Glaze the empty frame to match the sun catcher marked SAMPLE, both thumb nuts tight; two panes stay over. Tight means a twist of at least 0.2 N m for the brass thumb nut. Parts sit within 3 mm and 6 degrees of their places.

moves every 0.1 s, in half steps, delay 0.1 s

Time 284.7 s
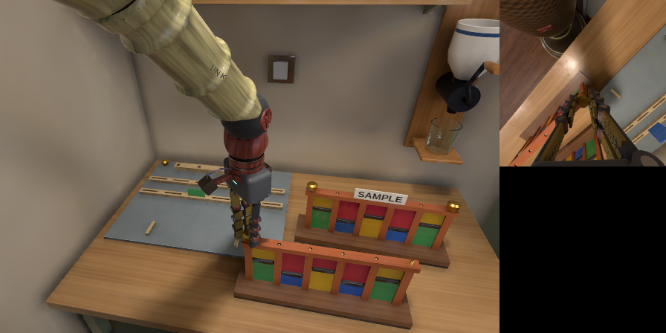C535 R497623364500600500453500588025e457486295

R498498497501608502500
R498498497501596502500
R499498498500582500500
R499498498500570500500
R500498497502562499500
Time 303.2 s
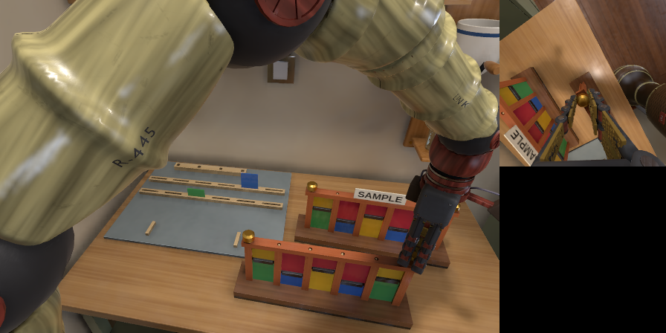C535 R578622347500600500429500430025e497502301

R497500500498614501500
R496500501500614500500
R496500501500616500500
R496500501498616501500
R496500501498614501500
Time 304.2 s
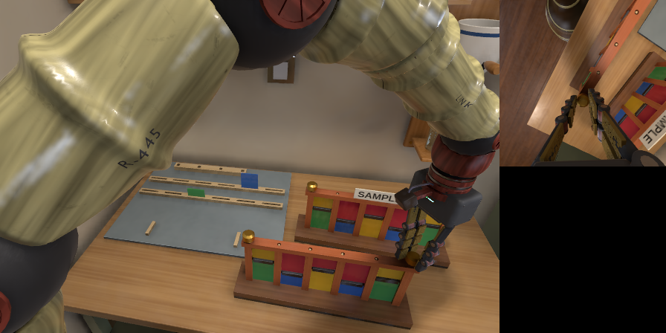C535 R578622346499600500473500596025e498502302

R496500501500614500500
R496500501500614500500
R496500501500614500500
R497500502500614500500
R497500502500614500500
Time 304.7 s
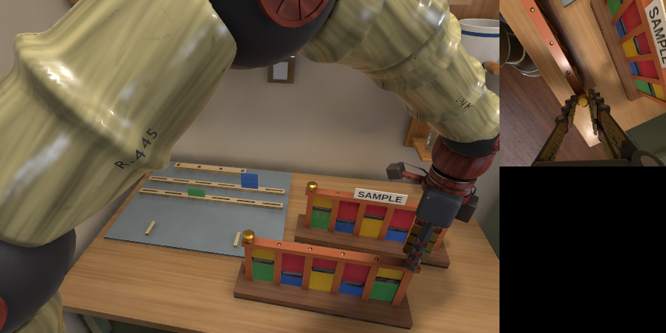C535 R578622346499600501569500572025e498502301

R497500502500614500500
R497500502500614500500
R497500502500614500500
R498500501500614500500
R498500501498614501500
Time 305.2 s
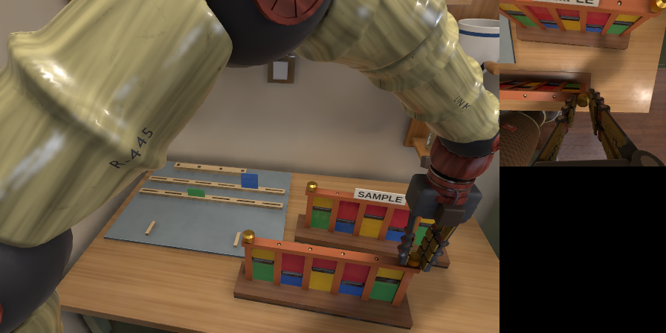C535 R578622346501600501597500477025e497502301

R498500501498608501511
R497500500500568500500
R497500500500526500500
hold
hold
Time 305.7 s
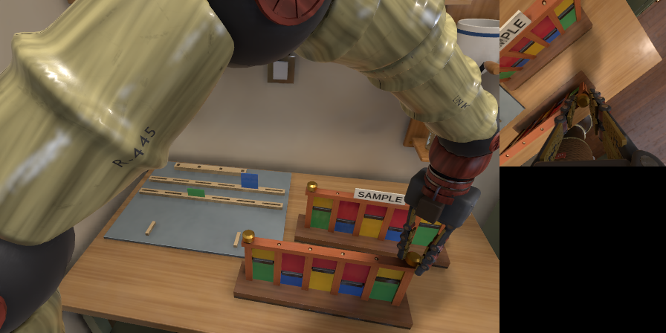C535 R578622347500600500566500425030e497502301

hold
R496496498502492499500
R497496500502454499500
R497496500500414500500
R500496500500394500500
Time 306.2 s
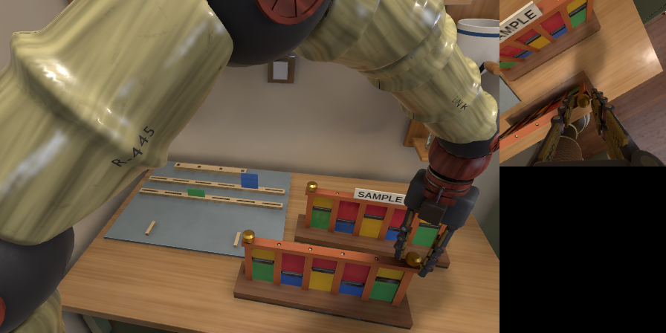C535 R578622347501600501581500441036e497502301

R499498498500388500500
R497496500500388500500
R496496498500388500500
R497496500502388499500
R497498500502388499500
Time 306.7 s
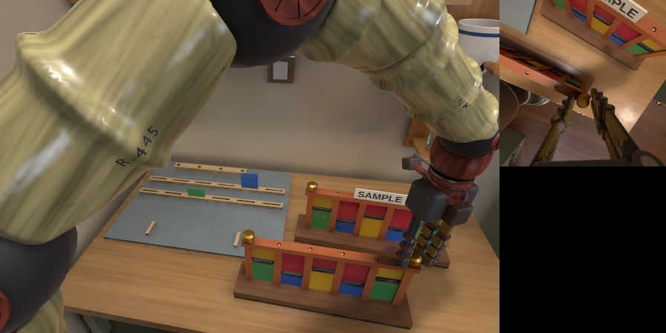C535 R578622347500600501592500538036e497502301

R497496500500388500500
R499496498500388500500
R499496498500388500500
R496498498500388500500
R497498500500388500500
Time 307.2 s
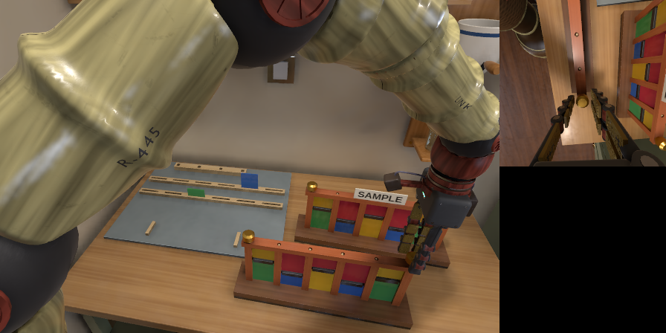C535 R578622347499600500514500599036e498502301

R497496500500390500500
R497496500500390500500
R497496500500388500500
R499496498500388500500
R499496498500388500500
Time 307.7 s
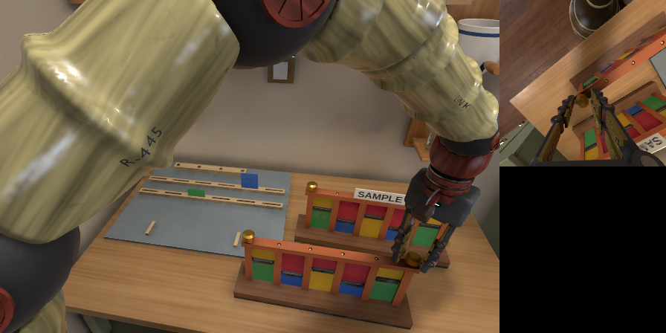C535 R578622347499600499423500564036e498502302

R497498500500388500500
R497498500500388500500
R497496500500388500500
R497496500502388499500
R497496500502390499500
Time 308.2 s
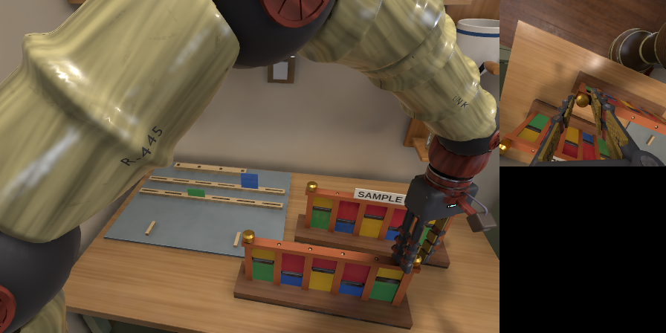C535 R578622347500600499406500467036e498502302

R498496497500390500500
R499496498500388500500
R499498498500388500476
R497498500500388500500
R497496500500396500500
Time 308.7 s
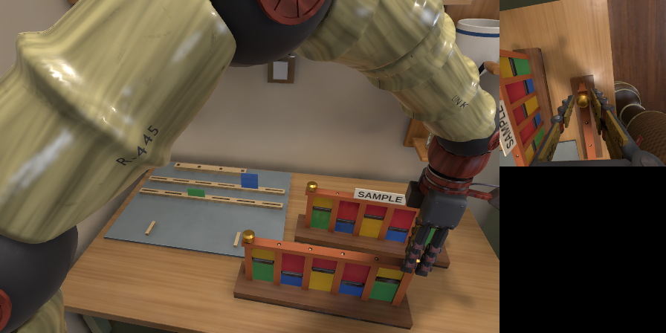C535 R578622347501600499480499402036e497502302

R497496500500434500500
hold
R497496500500496500500
hold
hold
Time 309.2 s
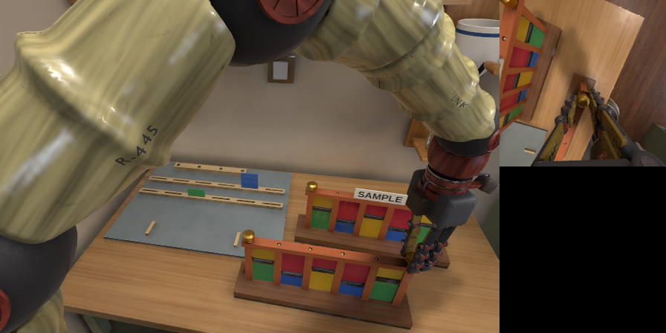C535 R578622347501600499519499402026e497502302

hold
hold
hold
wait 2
R497494500500546500500
R497494500500592500500
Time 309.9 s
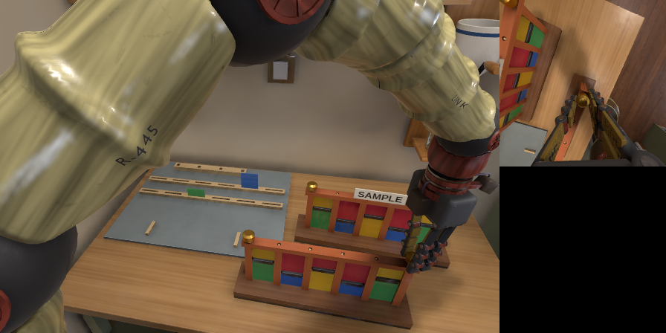C535 R578622347501600499516499401025e497502302

R497494500500610500500
R497494500500610500500
R497494500500612500500
R497494500500612500500
R496494498500612500500
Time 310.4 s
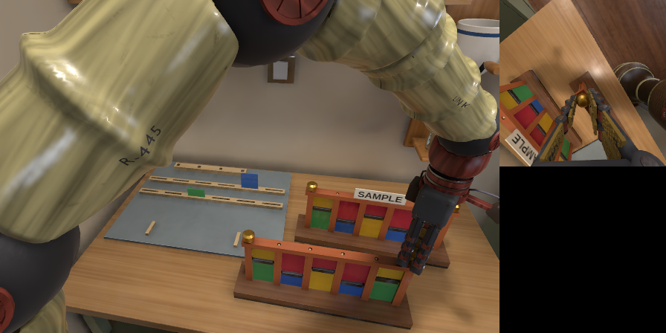C535 R578622347500600499425500434025e497502302

R496494498500612500500
R496494498498612501500
R494496499498612501500
R494496499498612501500
R494496499498612501500
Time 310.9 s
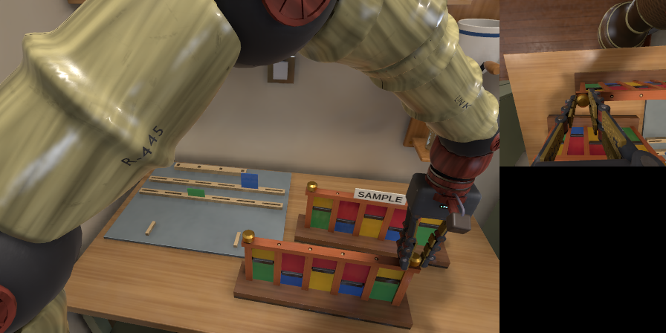C535 R578622347500600500405500530025e498502302

R494496499500612500500
R494496499500612500500
R494496499498612501500
R496496501498610501500
R496496501500610500500
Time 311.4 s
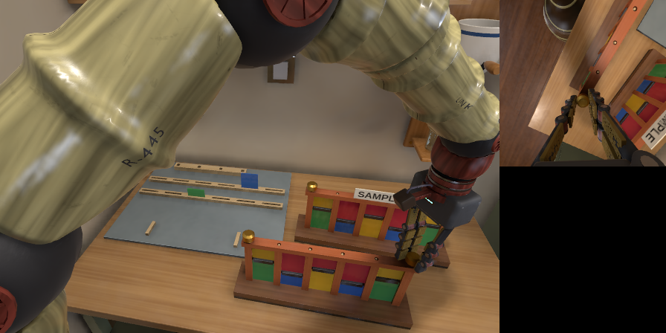C535 R578623346499600500476500597025e498502301

R496496501500612500500
R496496501500612500500
R496496501500612500500
R496496501500612500500
R496496501500612500500
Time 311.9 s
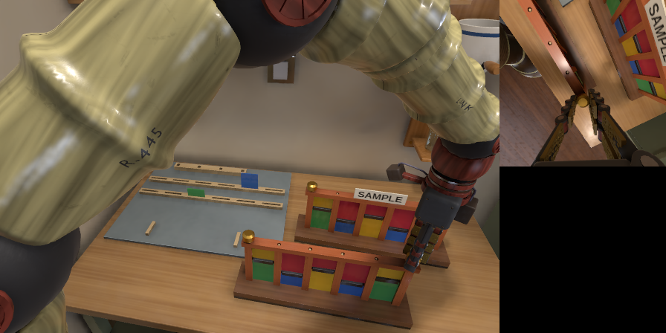C535 R578623346499600501571500571025e498502301

R497496502500612500500
R497496502500612500500
R497496502500612500500
R497496502498610501500
R497496502498610501500
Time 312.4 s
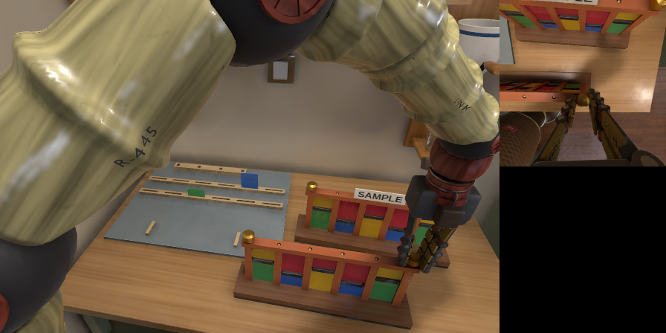C535 R578623346500600501597500476025e497501301

R498496501500604500511
R498496501499566498500
R498496501499526498500
R497496500
hold
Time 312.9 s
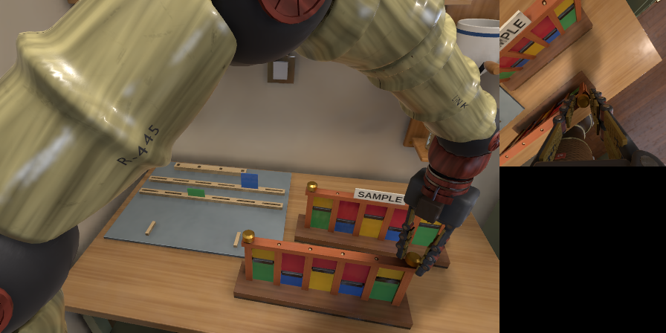C535 R578622347501600500566499425034e497502302

hold
R497496500500492500500
R497498500500454500500
R497498500500412500500
R497498500501392502500
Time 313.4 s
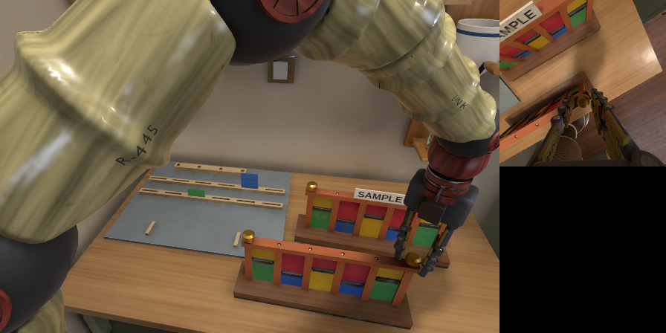C535 R578623347501600500581499442036e497501301

R497496500501388502500
R499496498502388499500
R499496498502388499500
R496496498500388500500
R497496500500388500500
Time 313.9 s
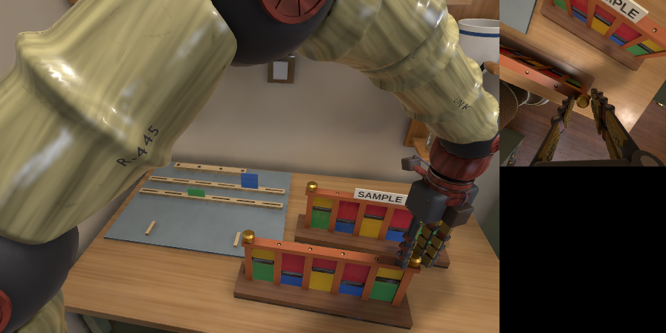C535 R578623347500600501592500539036e497501301

R497496500500388500500
R499496498500388500500
R499496498500388500500
R497496500500390500500
R497498500500390500500
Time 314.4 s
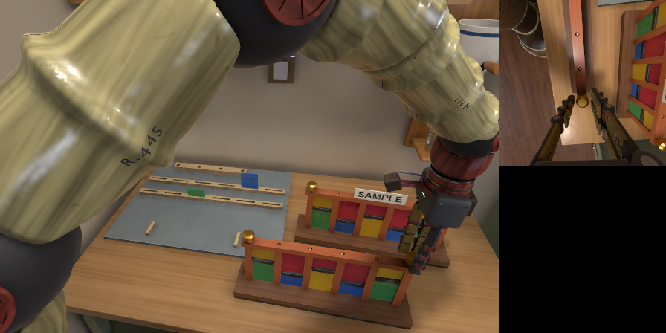C535 R578622347499600500514500599036e498502301

R497498500500388500500
R497496500501388502500
R497496500501388502500
R498496497500388500500
R498496497502388499500
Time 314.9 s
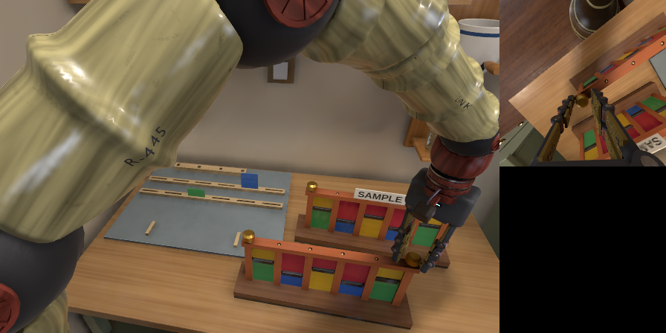C535 R578623347499600499422499563036e498502302

R497496500502388499500
R497496500500388500500
R497498500500388500500
R497498500500390500500
R497496500502390499500
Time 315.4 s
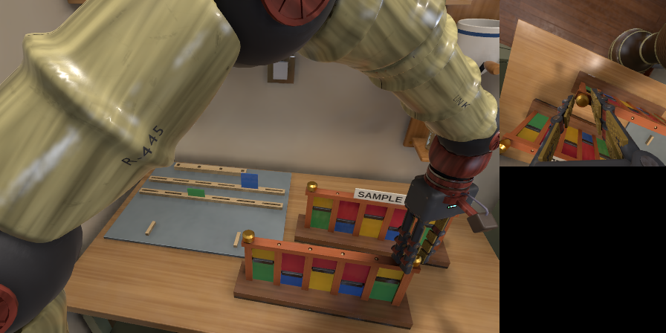C535 R578623347500600499406499466036e498502302

R497496500502388499500
R499496498500388500500
R499496498500388500476
R500496500500388500500
R497496500502396499500
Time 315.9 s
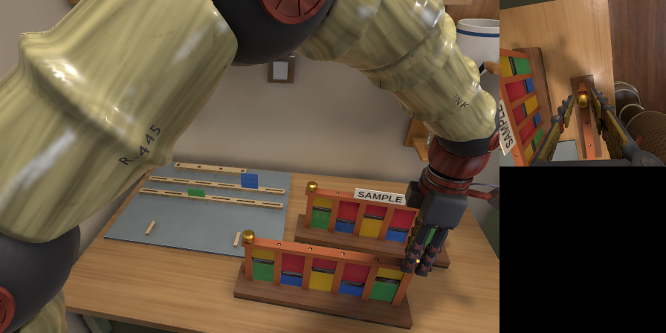C535 R578622347500600499481499402036e497502302

R497496500502434499500
R496496498500476500500
hold
R497498500500500500500
hold
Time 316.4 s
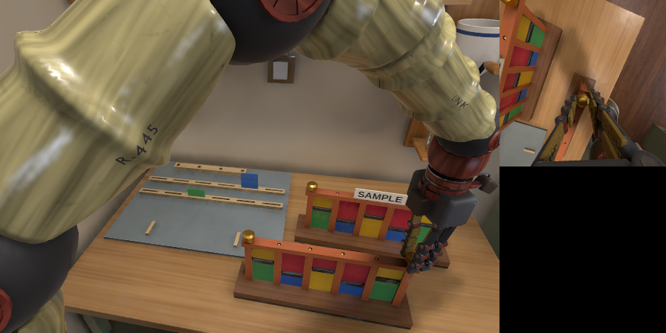C535 R578622347501600500520500402025e497501301

hold
hold
R497498500500546500500
R497498500500592500500
R497498500500610500500
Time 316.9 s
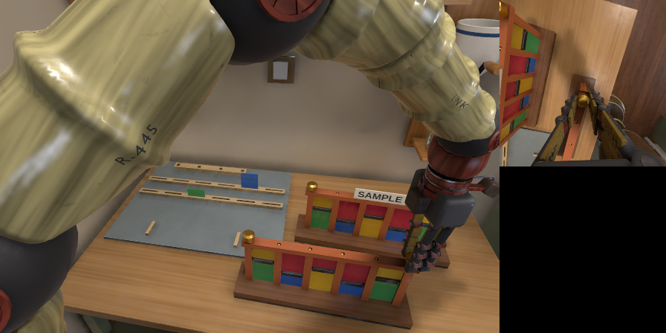C535 R578622347501600500498500400025e497501301

R497498500500612500500
R497498500500612500500
R497498500500612500500
R497498500498612501500
R496498498498612501500
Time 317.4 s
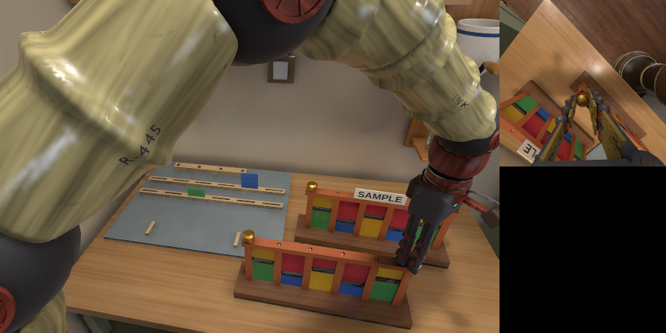C535 R578622347500600499413500450025e497502302

R496498498500612500500
R496498498498612501500
R496498498498612501500
R494498499500612500500
R494498499500612500500
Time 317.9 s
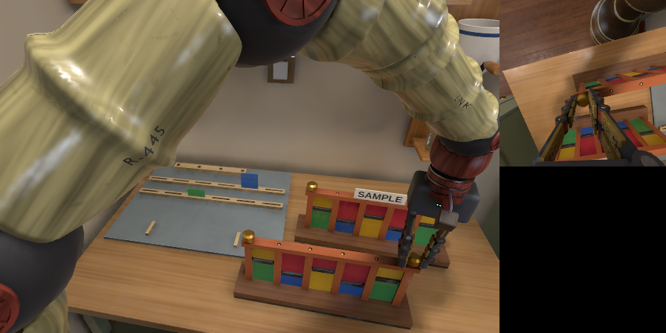C535 R578622347500600499413500548025e498502302

R494498499500612500500
R494498499500612500500
R494498499500612500500
R494498499500612500500
R496498501500612500500
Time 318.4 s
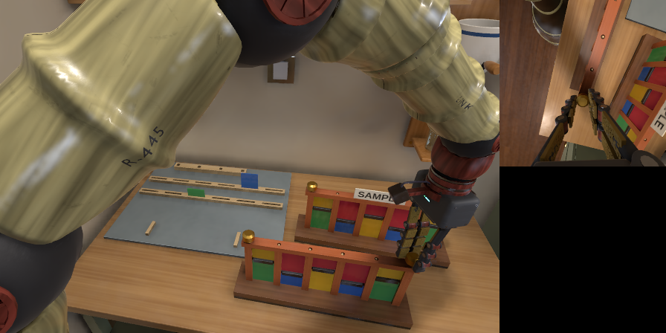C535 R578622346500600500496500600025e498502301

R494498502500612500500
R494498502500612500500
R494498502500612500500
R496498501500612500500
R497498502500612500500
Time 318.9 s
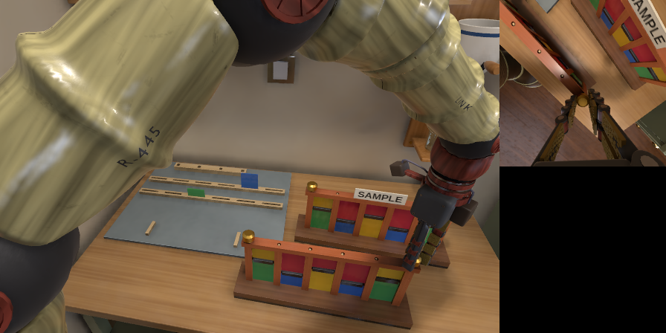C535 R578622346500600501584499554025e497501301

R497498502500612500500
R497498502500612500500
R497500502500612500500
R497500502500612500500
R497500502500604500511
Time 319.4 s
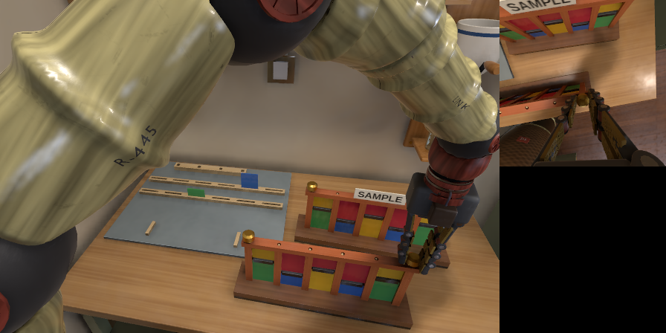C535 R578623346501600500590499456025e497501301

R498500501500566500500
hold
R498498501500504500500
hold
hold
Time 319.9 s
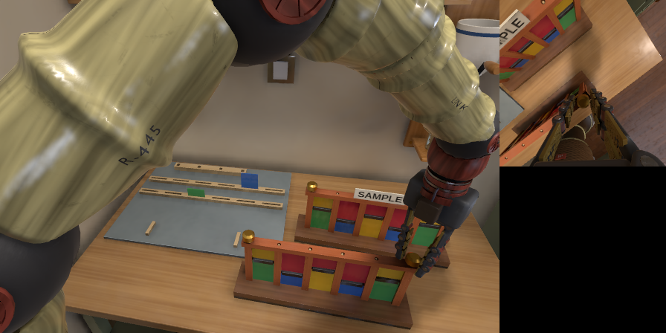C535 R578623347501600500566499424036e497502302

R496496498500492500500
R496496498500454500500
R497498500500412500500
R499496498500392500500
R499496498501388502500
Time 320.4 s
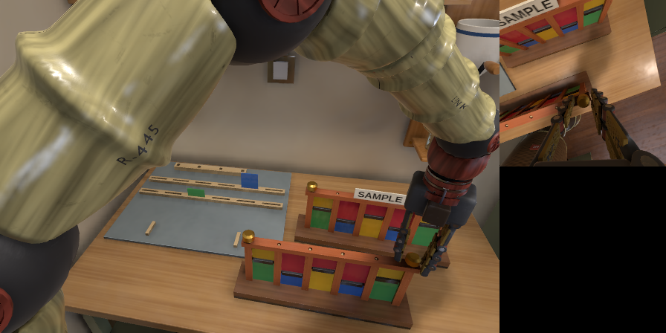C535 R578623347501600500591499459036e497501301

R497496500501388502500
R497498500502388499500
R497496500502388499500
R499496498500388500500
R499496498500388500500
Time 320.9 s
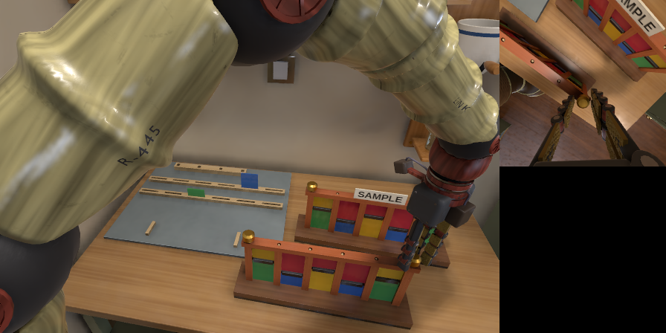C535 R578623347500600501582500557036e497501301

R497498500500388500500
R497496500500388500500
R497496500500388500500
R499496498500390500500
R497496500500390500500
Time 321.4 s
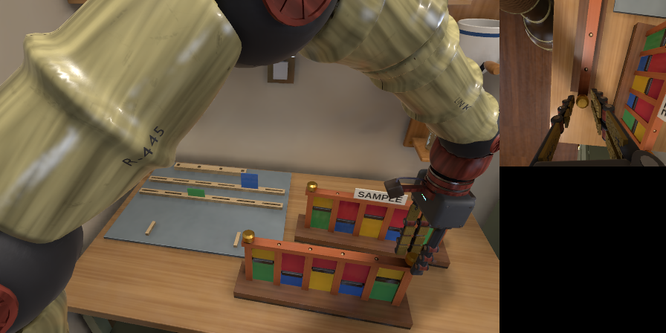C535 R578623347499600500494500600036e498502302

R497496500500388500500
R497496500500388500500
R499496498501388502500
R499496498501388502500
R499498498502388499500
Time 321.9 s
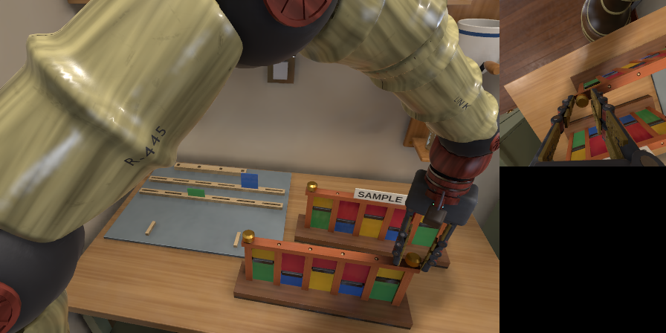C535 R578623347499600499411499546036e498502302

R497498500502388499500
R494496499500388500500
R497496500500390500500
R497496500500390500500
R499496498502388499500
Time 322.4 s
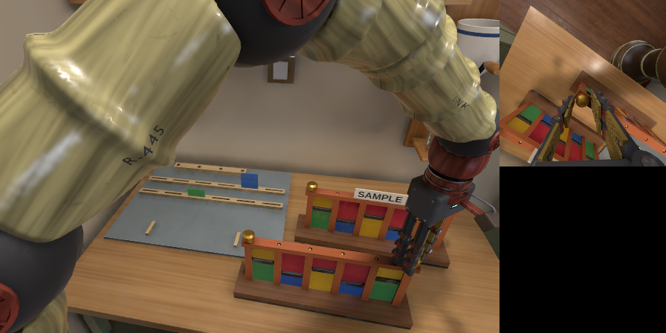C535 R578623347500600499414499448036e498502302

R499496498502388499500
R497496500500388500476
R497498500500388500500
R497498500500396500500
R499496498502434499500
